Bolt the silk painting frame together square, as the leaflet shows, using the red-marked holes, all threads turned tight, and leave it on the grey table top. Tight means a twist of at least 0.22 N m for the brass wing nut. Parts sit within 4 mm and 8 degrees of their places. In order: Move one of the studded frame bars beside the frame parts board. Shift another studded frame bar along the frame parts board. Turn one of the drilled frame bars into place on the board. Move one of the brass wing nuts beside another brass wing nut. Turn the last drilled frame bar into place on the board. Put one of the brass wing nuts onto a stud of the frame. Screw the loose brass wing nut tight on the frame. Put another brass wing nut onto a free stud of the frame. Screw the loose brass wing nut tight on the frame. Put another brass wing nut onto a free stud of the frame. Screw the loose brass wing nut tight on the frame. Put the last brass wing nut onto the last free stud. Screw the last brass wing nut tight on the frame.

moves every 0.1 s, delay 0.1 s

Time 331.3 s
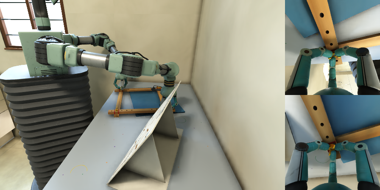C524 R539616460500600500576500565013t500482633i513507633m491506632e488540413 L460618542498600501530501405010t500515631i508495630m488493632e419529589

Rm501495499
hold
hold
Rt500504498i495495496m500497500
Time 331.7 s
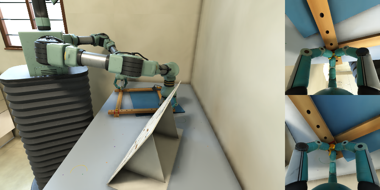C524 R539616460500600500582500557013t500482633i513507633m491506632e488540413 L460618542498600501530501405010t500515631i508495630m488493632e419529589

Rt500500499i499500500m501500500
Rt500498500i501501500m499501500
Rt500497500i503502500m498502500
Rt500495500i504502500m496502500
Rt500492500i508504500m489505500
Rt500490501i511506499m482508500
Rt500494500
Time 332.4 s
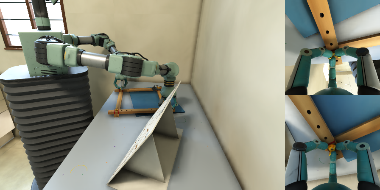C524 R539616460500600500582500557023t500477633i517509633m487509632e488540413 L460618542498600501530501405010t500515631i508495630m488493632e419529589

Rm492504501
Rm499501501
R498498501500487500500
R498498501500464500500
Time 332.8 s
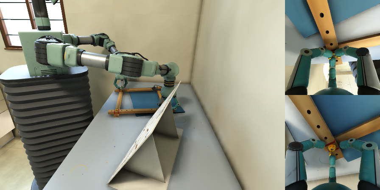C524 R539616460500600500582500557043t500471633i525514632m474515632e488540413 L460618542498600501530501405010t500515631i508495630m488493632e419529589

R497498501500442500500
R497498501500429500500
R496498501500424500500
R497497500500423500500i499500500
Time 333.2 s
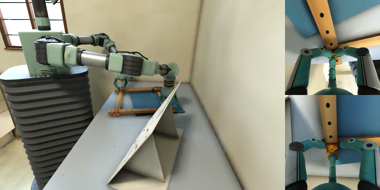C524 R539616460500600500542500591043t500471633i526515632m475515633e488539413 L460618542498600501530501405010t500515631i508495630m488493632e419529589

R497498500500422500500
R497498499500422500500
R496499499500422500500
R497498499500423499500
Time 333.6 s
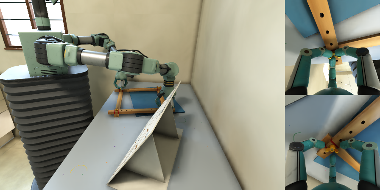C524 R538616460500600500457500590042t500471633i525515632m475515633e488537414 L460618542498600501530501405010t500515631i508495630m488493632e419529589

R498498499500423500500
R498498498500423500500
R498498498500422500500
R499498498500422500500
